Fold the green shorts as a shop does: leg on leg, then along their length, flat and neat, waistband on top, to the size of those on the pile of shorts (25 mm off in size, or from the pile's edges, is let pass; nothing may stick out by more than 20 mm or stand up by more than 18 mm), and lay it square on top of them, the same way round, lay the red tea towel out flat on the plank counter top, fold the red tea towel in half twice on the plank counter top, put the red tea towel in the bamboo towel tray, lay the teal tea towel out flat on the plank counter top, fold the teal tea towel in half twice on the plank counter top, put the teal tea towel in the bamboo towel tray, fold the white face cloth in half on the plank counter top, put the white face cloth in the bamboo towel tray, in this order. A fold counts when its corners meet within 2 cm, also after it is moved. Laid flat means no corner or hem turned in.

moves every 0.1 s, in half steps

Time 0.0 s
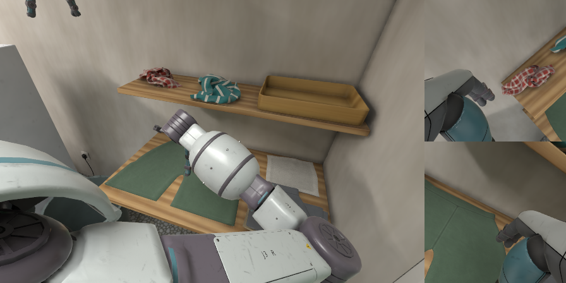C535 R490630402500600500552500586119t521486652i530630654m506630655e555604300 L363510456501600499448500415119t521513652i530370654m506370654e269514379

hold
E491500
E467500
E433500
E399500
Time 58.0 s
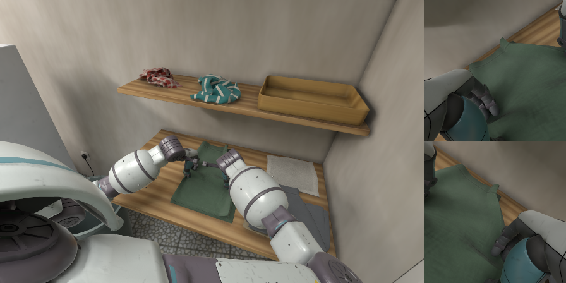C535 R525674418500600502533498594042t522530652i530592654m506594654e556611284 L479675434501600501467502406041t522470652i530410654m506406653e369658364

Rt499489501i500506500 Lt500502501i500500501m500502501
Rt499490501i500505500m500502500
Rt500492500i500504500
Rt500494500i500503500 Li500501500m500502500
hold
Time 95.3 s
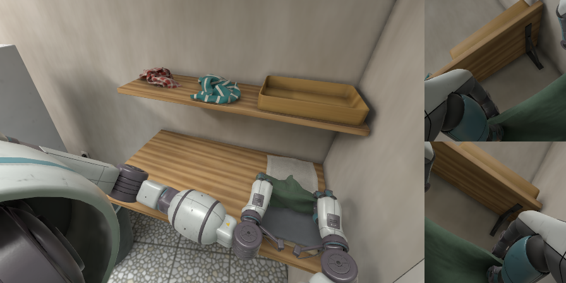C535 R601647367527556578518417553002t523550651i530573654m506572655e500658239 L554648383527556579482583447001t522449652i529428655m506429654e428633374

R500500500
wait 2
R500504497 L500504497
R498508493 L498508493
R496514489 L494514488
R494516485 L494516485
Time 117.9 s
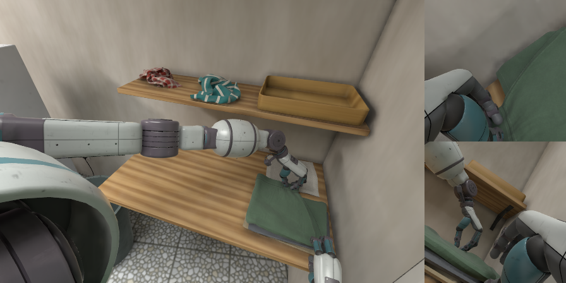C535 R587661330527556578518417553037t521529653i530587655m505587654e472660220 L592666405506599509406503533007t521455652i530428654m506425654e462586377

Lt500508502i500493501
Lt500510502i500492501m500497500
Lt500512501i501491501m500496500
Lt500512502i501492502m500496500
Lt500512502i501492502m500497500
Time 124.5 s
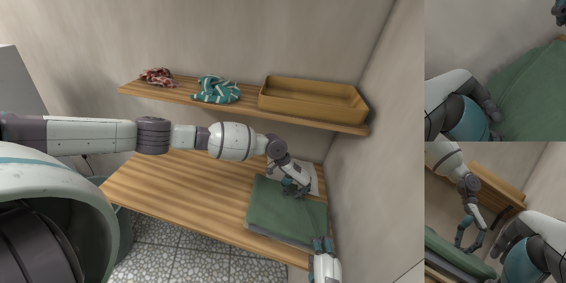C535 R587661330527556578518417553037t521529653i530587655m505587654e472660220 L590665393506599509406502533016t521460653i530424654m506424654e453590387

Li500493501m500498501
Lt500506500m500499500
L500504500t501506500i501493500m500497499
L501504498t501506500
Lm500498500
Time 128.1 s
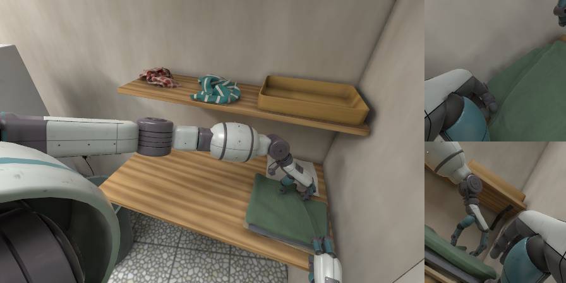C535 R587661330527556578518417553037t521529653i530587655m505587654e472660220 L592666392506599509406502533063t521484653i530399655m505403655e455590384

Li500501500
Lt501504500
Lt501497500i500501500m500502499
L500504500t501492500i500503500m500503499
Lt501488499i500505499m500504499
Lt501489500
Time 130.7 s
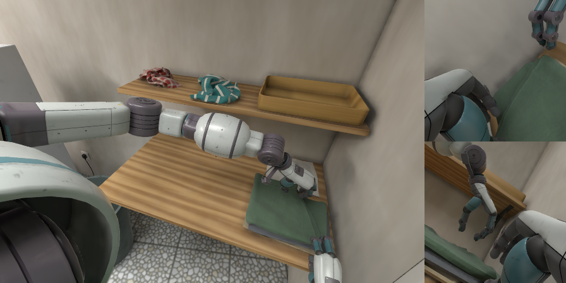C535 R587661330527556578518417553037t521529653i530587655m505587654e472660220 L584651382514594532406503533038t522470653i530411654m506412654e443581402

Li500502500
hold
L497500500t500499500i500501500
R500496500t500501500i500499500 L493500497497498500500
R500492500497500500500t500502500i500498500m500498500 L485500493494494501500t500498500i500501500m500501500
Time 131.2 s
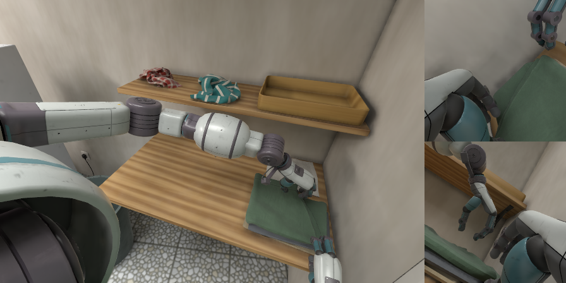C535 R587661330527556578518417553037t521529653i530587655m505587654e472660220 L584651382514594531406503533037t521471653i530413654m506413654e443581402

R502490501496500502500t500504500m500499500 L476500491493490499500t501496500i500502500
R502488501493500502500t500501500i500499500 L470500489491488498500t500499500i500499500
R502486504493500502500 L464500484491486498500i500499500
R502484507493500502500t500506498i500496499m500497499 L461498484488484498500t500495499i500503500m500502500
R504486508492500504500t500502500i500498500m500498500e531480468 L460500483488484498500t500498500i500502500
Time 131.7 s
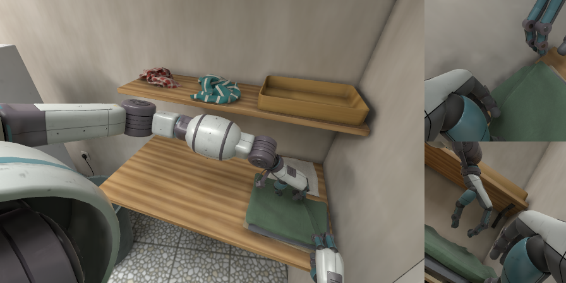C535 R587658331526561575520421557032t521533653i530584654m505585654e477657215 L576651378512596525403506522033t521468653i530414654m506414654e436585406

R504486508490502502500t500503500i500496500m500495500 L459502485488482498500t500501500m501500500
R505488509490500502500t500499500i500500501m501500500 L460500483488482498500t500495499i500503499m500502499
R505490509492500504500t501507498i500495499m500498499 L460498486488484498500t500499500i500502500m500502500
R507492511493500502500t500500501i500499500m500498500 L461500484488484498500i500499500m499500500
R507494513492500501500t500501501i500496500m500496501 L460502486490484500500t500495499i500503500m500501500
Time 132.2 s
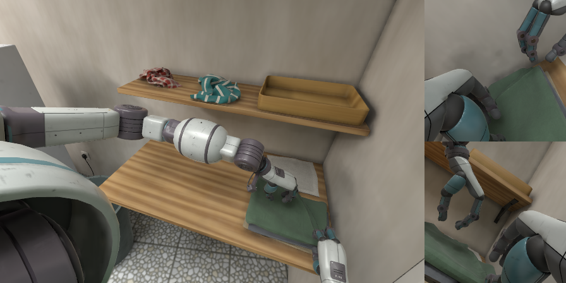C535 R589655333524567570522426563022t522538652i530579654m506581654e485652208 L565651374511598517401510506028t521465653i530417654m506417654e426592410

R509496518490500502500t499501501i500497501 L460502483489482501500t500500501i500501500m500501500
R512496520489500504500t500504500i500495500m500495500 L459504485489478501500t500498500i500504500m500504500
R516498528488500506500t500505500i500496500m500495500 L455506482490476500500t500500501i500503501m500504501
R522498533486500504500t500504500i500495500m500495500 L453512482490474500500t500497499i500501500m500501500e469530503
R523498539486500504500t500504500m500495500 L453514482490474500500t500501500m500501500
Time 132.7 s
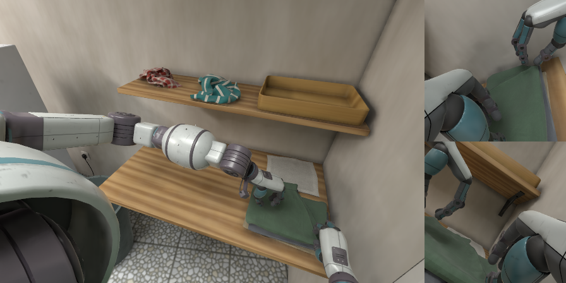C535 R592655340522575563524434571012t522541653i530574655m506574655e498647207 L554652369509599509402510485021t521462653i530421655m506420655e418600411

R523498539486500504500t500504500i500495500m500494500 L459520484490474502500t500498500i500503500m500503500
R519498531485500506500t500504500i500494500m500494500 L468522489490474502500t500498500i500503500m500501500
R514502521486500504500t500504500i500494500m500494500e541482510 L481524492492478501500t500501500i501500500
R507512508t499504500i500495500 L491528495494486501500t500499500i500501500m500502500
R500522503t499504500i500497499 L497532497t500494499i500504499m500503499
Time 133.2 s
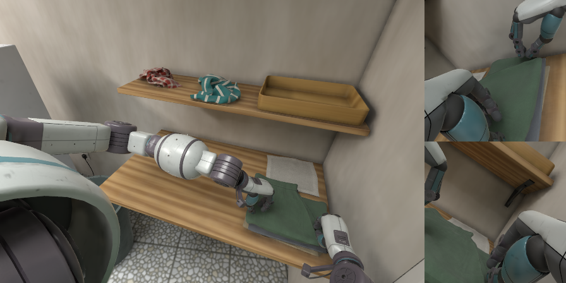C535 R596656346519582554527443577000t522547653i530566655m506565655e509643211 L547658366507600503407508465019t521462653i530422654m506422654e413608408

R498534499t500505500 L498538499t500501500i499500500m500501500
R500536500t501506498i500495498m500497499 L500536500t500501500i500499500
R500534500t502514495i499488496m500494497 L502530501t500495498i500503499m500502499e498508496
R500526500t503521491i499482493m501491496 L500524500t501488497i500508498m500504499
Rt503522491i499481493 Lt501485496i500510497m500505499
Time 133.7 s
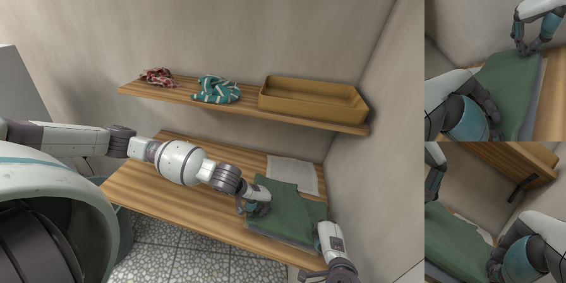C535 R596664346519582554527442577000t521552652i530564655m506560653e507644211 L546666366507600503407507465008t522455651i530427653m506426653e413611407

Lt501490497
Lt500496499i500503499
Rt503522491 Lt500502501i500499501
Rm500495497 L500502500t500506503i500497502m500499501
Lt500507502
R500504500 Lt500506502i500498501
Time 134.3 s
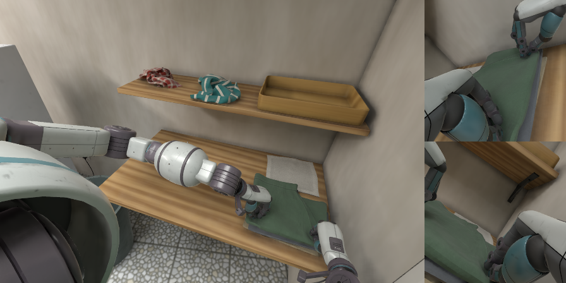C535 R596664346519582554527442577000t521552652i533561654m506559653e507644211 L546666366507600503407507465000t522450651i530430653m506428653e413612407

Li500498501
L502504501t500504502m500499501
Li500498501
L500504500
Lm500500501
hold
Li500499500
R502504501
R502502501 L500502500
R500494500 L500494500
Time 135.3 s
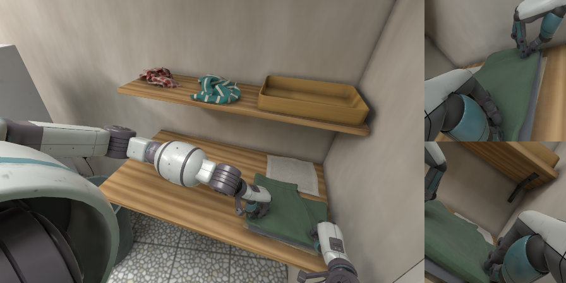C535 R596664346519582554527442577000t521553652i533561654m506559653e507644211 L546666366507600503407507465004t522453652i530429654m506428654e413612407

R498482499 L500482500
R498470496 L500468500
R497466495m500495498 L499460502500498500500
R495472493503500500500 L496458502501496498500t500502500i500499501m500499500e505480509
R492484491504500498500t503521492i495487494 L494462501501492498500t500503500i500498501m500498500
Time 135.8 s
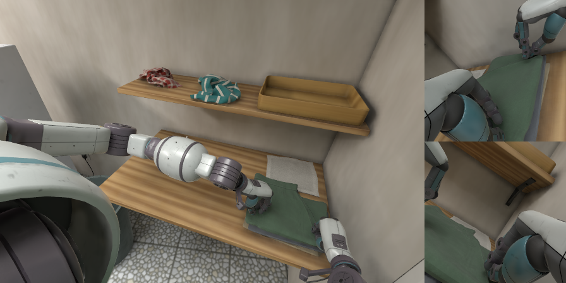C535 R595658345519581555527442577000t521552652i533560654m506559653e508643209 L546658366507600503407508464008t522456653i530428654m506428655e413609408

R489494488507500498500t502512495i496493497m500501499 L490466502503486497500t500506500i500495500m500494500
R487500487511500496500t501504499i498499499m500504501 L487470500504484495500t500502500i500498500m500498500
R483502486513500497500t501494501i500506500m500508501 L482472503505482494500t500504500i500496500m500496500
R481502485513500497500t501497501i500503499 L477474502505480494500t500502500i500498500m500498500
R478502482511500496500t501494501i500505500m500507501 L471476505504480495500t500504500i500495500m500495500
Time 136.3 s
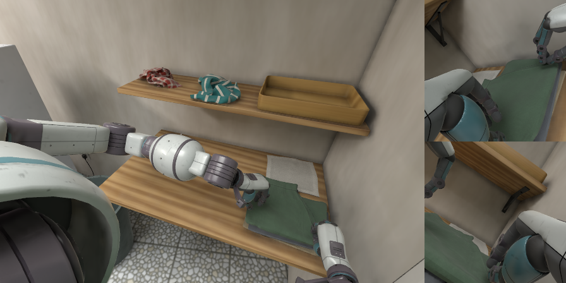C535 R592657342521576562525435572000t521549653i530567655m506566654e500645206 L542650367511599507414513451019t522462653i530423655m506422655e412610408

R477502481511500496500t501498500i500502500m500503501 L468476505504482495500t500501500i500498500m500499500e491502505
R475502480511500496500t500495500i500505500m500505500 L464478507505482497500t500504500i500496500m500496500e488502506
R474502479511500496500t500498500i500502500m500502500 L459482506507480495500t500502500i500498500m500498500e486506504
R471500479514500496500t500495500i500505500m500505500 L455482505505480494500t500504500i500497500m500496500e483508502
R466504478513500497500t500498500i500502500m500502500 L452488505504480495500t500502500m500499500e477510502
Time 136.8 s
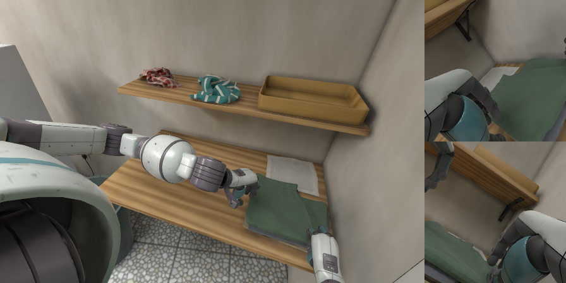C535 R585657337524568569522427565007t521544653i530572655m506572654e487650205 L532644369515598513425520437027t521466653i530418655m506418655e408611409

R465502477511500496500t500495500i500505500m500505500 L448488507504482495500t500504500i500497500m500497500e476510501
R465502477511500496500t500498500i500502500m500502500 L447492509505482497500t500502500i500498500m500498500e475512503
R466502475511500496500t500495500i500505500m500504500 L448496507505484497500t500503500i500497500m500497500e475512503
R471502479510500498500t501498500i500502500m500502500 L454498506504484498500e477510502
R477502484507500498500t501495500i500505500m500505500 L462498505501488498500t500502500m500498500
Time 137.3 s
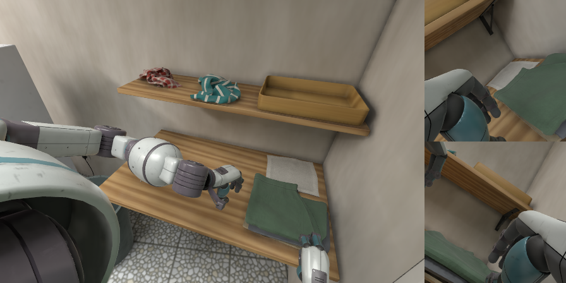C535 R576657331527560575520420557019t521539653i530578655m506578654e470655208 L519642371517597519436525427035t521470653i530414655m506414655e400614410

R483502489t500493500i500507500m500507500 L475500503501492498500i500499500
R491502495t500491500i500509500m500508500 L487502503
Rt500494500
hold
hold
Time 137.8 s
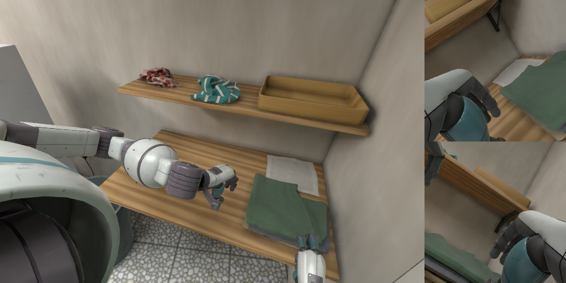C535 R574657329527559576520419556037t521530653i530587655m506586654e466655208 L516642371517597520439526425037t521470653i530413655m506413655e398615410

E504499
E523496
E554490
E586485
E607481
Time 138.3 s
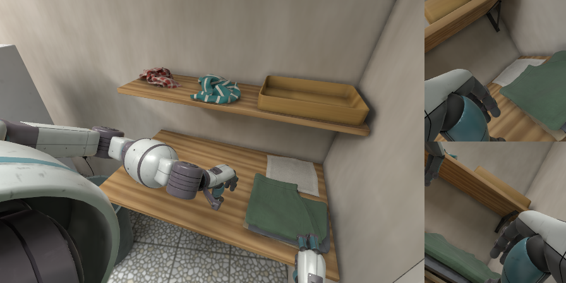C535 R574657329527559576520419556037t521530653i530587655m506586654e466655208 L516642371517597520439526425037t521470653i530413655m506413655e398615410

E607481
E587485
E554491
R500500500502500499500
hold
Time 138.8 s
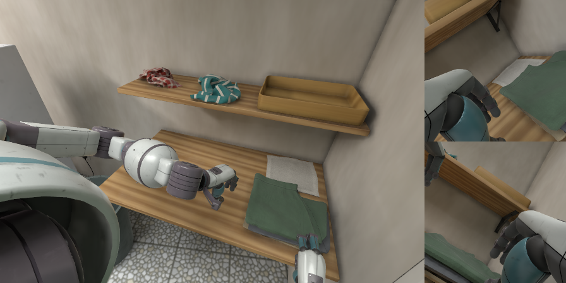C535 R574657329527559576519419556037t521530653i530587655m506586654e466655209 L516642371517597520439526425037t521470653i530413655m506413655e398615410

hold
hold
hold
hold
R490490507500498500500 L485496505502500499500
R478480515500496500500 L464492511
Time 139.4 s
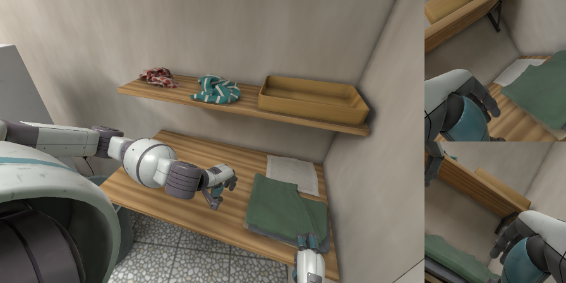C535 R573656330526559577519419555037t521530653i530587655m506586654e466655209 L514642372517596521439527425037t521470653i530413655m506413655e398615410

R461468524500496500500 L441486518503500497500e448490522
R449460532500496500500i500499500 L425482523505500496500e432486529
R439450540502494499500 L411478530507500496500e415482530
R436444543502492499500 L403476532507500496500e402482528
R433442546502492499500 L401476533507500496500e397478525
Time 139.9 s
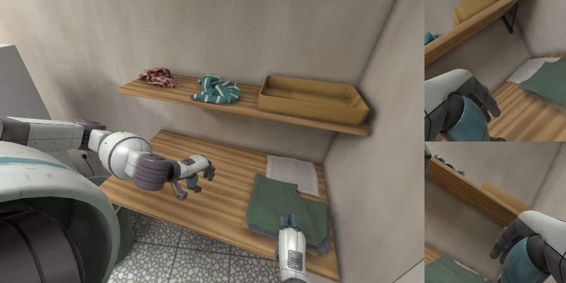C535 R560646339523558578516419556037t521529653i530586655m506586654e467653204 L495637379521595525440532427037t521470653i530413655m506413655e378612417

R433442548502492499500 L403478530507500496500e395476520
R433442548502492499500t500504500i500498500m500499500 L404478529507500496500e394472516
R435440547502492501500t500501500i500499500 L409478530507500496500e392470510
R435440547504492501500 L415482528507498496500e397470506
R439444546504492499500 L443488520
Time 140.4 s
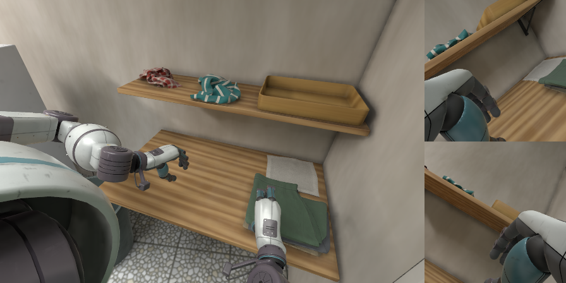C535 R541629352517556581512417555034t521531653i530585655m506586654e471652203 L469631387525591532442541429037t521470653i530413655m506413655e350604421

R461464529 L478498509
R487486512
hold
hold
B499500501
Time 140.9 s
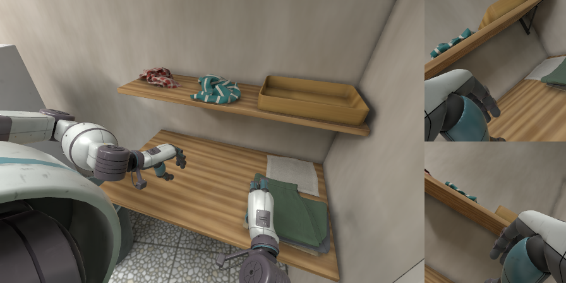C535 R538626355516556581511417555035t521530653i530585655m506586654e471654206 L469631388525592532442540429037t521471653i530413655m506413655e347603421

B491498508
B477493521
B462488536
B451485546
B446483550
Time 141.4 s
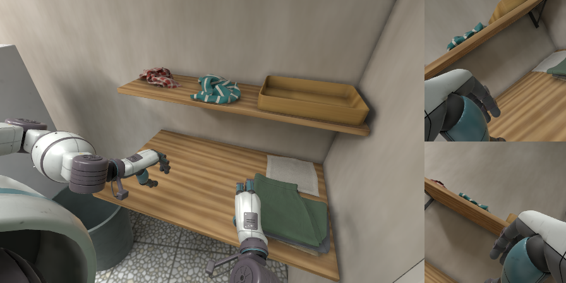C535 R525626352507556582505417556035t521530653i530585655m506586654e474653199 L452631377521592534450540423037t521471653i530413655m506413655e331603402

B448484548
B457487541
B472491528
B488496512
hold
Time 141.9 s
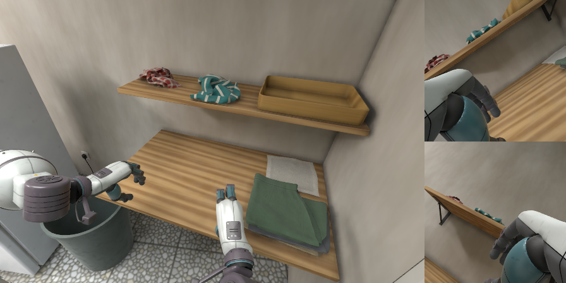C535 R512625347499556583499417556035t521530653i530585655m506586654e479654188 L438630364518591537459541419037t521471653i530413655m506413655e312603372

L501504510
hold
hold
hold
hold
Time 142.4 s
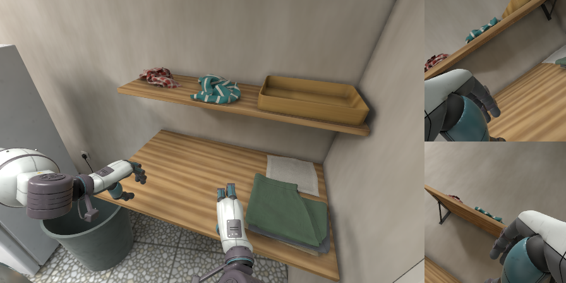C535 R513625348499556583499417556035t521530653i530585655m506586654e479653189 L438630366518591536459540418037t521471653i530413655m506413655e312603373

hold
hold
R500500500
hold
R498494504 L499498508
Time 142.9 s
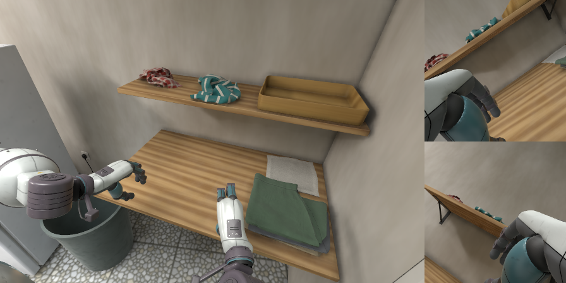C535 R513626348499556583499417556035t521530653i530585655m506586654e479653189 L438631366518592536459540418037t521471653i530413655m506413655e312603373

R493484513t500505499i500497499m500499499 L494498527502502500500
R488472525t500501500i500499500m500499500 L490498551502506498500
R483458536502502500500t500502500i500499500 L484500574504508498500e435456492
R476448544t500505499i500497500m500499500 L480498590504510496500e425446489
R472440551502502500500t500499500i499500500m500501500 L477496600506512495500e420442483
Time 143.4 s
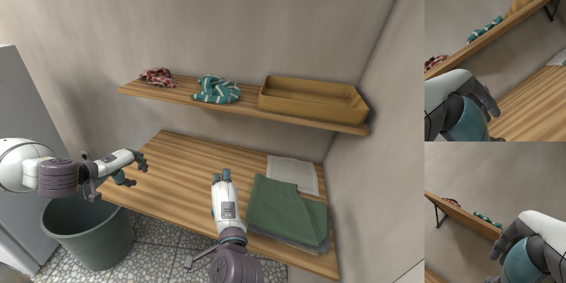C535 R509617355500555583500417555029t521534653i530583654m506585654e477659200 L436630380521590538455543422037t521471653i530413655m506413655e300595372

R471438555502502500500i500501500m500501500 L473496601506512495500e422446479
R469436557504502500500e500522594 L468494597506512495500e427450474
R465440557502502500500i500502500e512516589 L465496587505512493500e431458472
R465440559502502500500t500498500e523510584 L462494576505512493500e435462470
R463440561e522506590 L457496562505512493500e437466465
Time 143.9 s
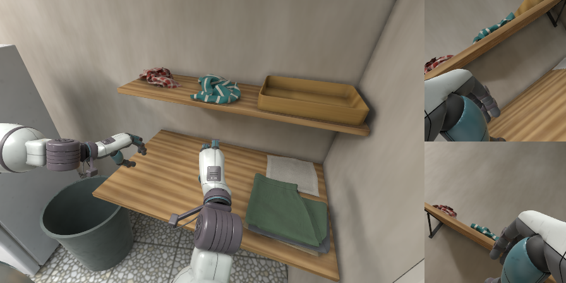C535 R500600372501554584501416554034t521531653i530585654m506585654e477665225 L427629405529587539449549430037t521471653i530413655m506413655e283583366

R463440561504498500500e544496585 L452494552507514493500e436468459
R461440562504494500500t500502500e540494589 L448496545509514491500e438472455
R459440562502492500500t501505500i500498500m500499500e525494602 L445498541509514491500
R456436566502492500500t501500500i500501500m500501500e516490611 L445496539507514491500
R454438568502492500500t500503500i500498500m500499500e539478599 L443496539507514491500
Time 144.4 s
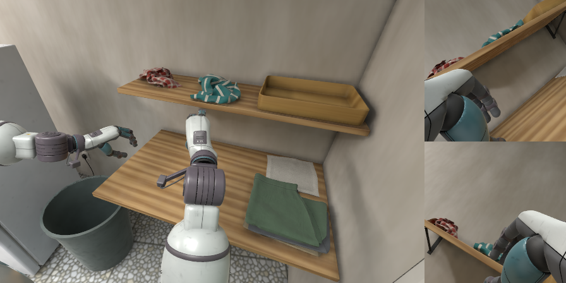C535 R491586386497552585498415552031t522533653i530584654m506585654e484663251 L416627416538583542444556439037t521471653i530413655m506413655e268576355

R454440568502492500500t500498500i500500501e538474595 L443496537507512489500
R456442566502492500500 L443496535509512491500
R452444568502492502500t500499500i500499500m500501500e520470595 L444496531509514491500
R450450571502492502500i500500499m500500501e532464586 L446494531509514491500
R456460566502492500500e521468574 L452496528507512491500
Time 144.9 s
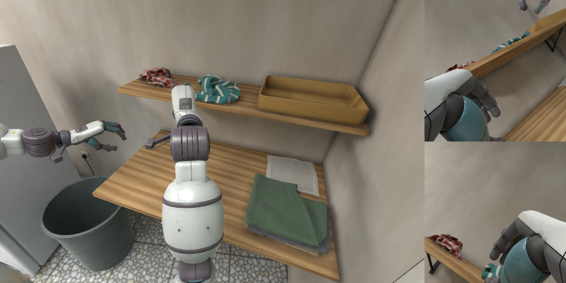C535 R477570406491551585495414551032t522532653i530584654m506585655e492655276 L400626426551575542443566452037t521471653i530413655m506413655e258573343

R465472557502492500500m500499500e503476562 L462498521505510493500
R468476551502494500500e518474547 L469496517505510493500e487526469
R472482545502496500500i500501500m500499499e529472534 L475494514505508493500e491534471
R479488538502496500500t500503500i500499500m500498500e519480528 L479496512504506496500e493540470
R481494534t500500501m500500501e500488526 L483498510502504496500e497548470
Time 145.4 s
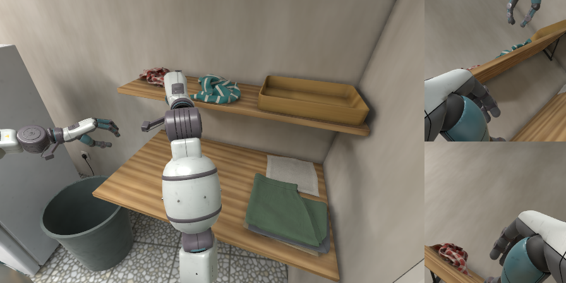C535 R469565419487550585492414550030t522534653i530584654m506583654e496649288 L393625429557571541443570458037t521471653i530413655m506413655e254580335

R481494532502498500500t500503500m500499500e492492527 L487498509504506496500
R481492532502498500500t500499500m500501500e490490527 L485496509
R474492546502496500500e511478531 L475500512504504498500
R465486563502494500500e518464545 L466490519504506496500
R460490576502494500500e511462553 L462498519503508494500
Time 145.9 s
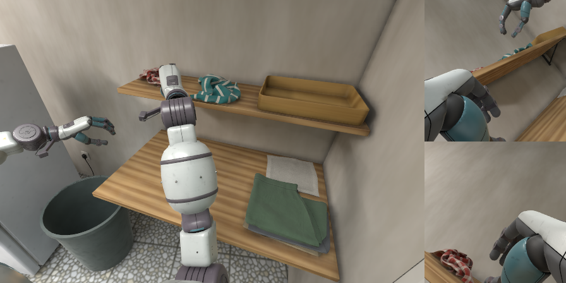C535 R462563431484549585490413548030t522533653i530583654m506584655e497643297 L387624432562568540443573463037t521471653i530413655m506413655e257600325

R457490582502494502500i500501500m500499500e515456557 L460494522505506492500
R455490586502494502500i500500501e515452559 L462494519505506492500
R457490586e519444559 L466490519505508492500
R457492586502494500500i500499500e511444557 L467492517503508494500
R458492588502494500500e513438557 L467492515503508494500
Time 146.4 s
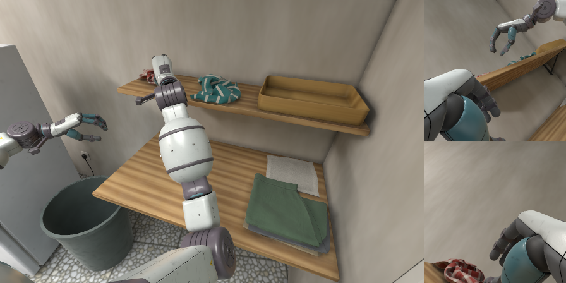C535 R451560454479548585488412547030t522533653i530583655m506583655e501630312 L378622437569562538446578470037t521471653i530413655m506413655e265618317

R459496586502494502500e501446556 L471492513503508494500
R465498579502496502500 L475496512503508494500
R472500565502496500500 L481494510504506496500
R478498548502496500500 L486494505502504496500
R488498527 L492496503
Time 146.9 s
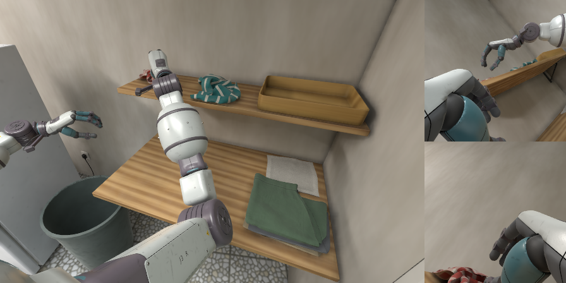C535 R443560471476547585487412545030t522533653i530583654m506583655e499619325 L372620439574558536448582475037t521471653i530413655m506413655e269623316

R495500510
L500498500
hold
hold
R500500504498498498500
R501498508498494498500
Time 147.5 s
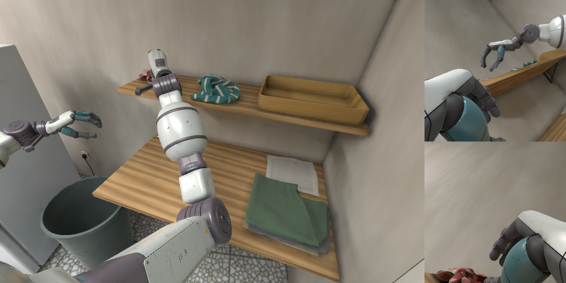C535 R442560472475547585487412545030t522533653i530583654m506583655e498618326 L372620439574558536448582475037t521471653i530413655m506413655e269623317

R503496514496488496500
R504496518494484497500
R504492522492480495500t500502500i500499500m500499500
R502494526489476493500t500505499i500497499m500498499
R504492526489476493500t500501500i500499500m500499500
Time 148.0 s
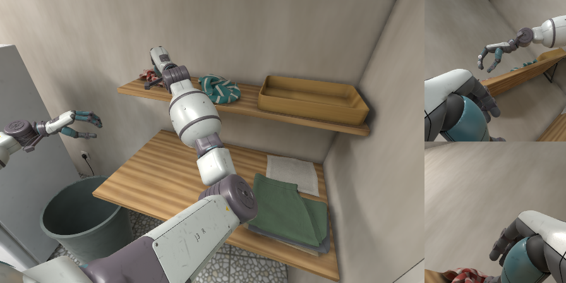C535 R442559476466553578476415548027t522535653i530582654m506582654e514598330 L372620439574558536448582475037t521471653i530413655m506413655e269623316

R510494521490480495500t500503500i500498500m500499500
R510496517490482497500t500498501i500501501m500500501e539394513
R510494519490484497500t500499500e510430517
R504492524490480495500e476472526
R500492528489476493500i500499500e447500539
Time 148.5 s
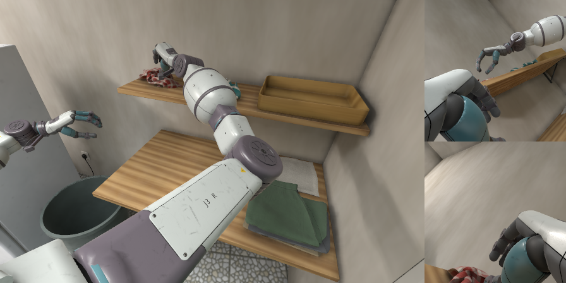C535 R444557481457561566465421550027t522535653i530582655m506582655e521576334 L372620439574558536448582475037t521471653i530413655m506413655e269623317

R499494530489474493500e436498544
R501492530489476493500
R502490526492478495500
R502494522492480495500
R501494516493486495500t500501501m500499500
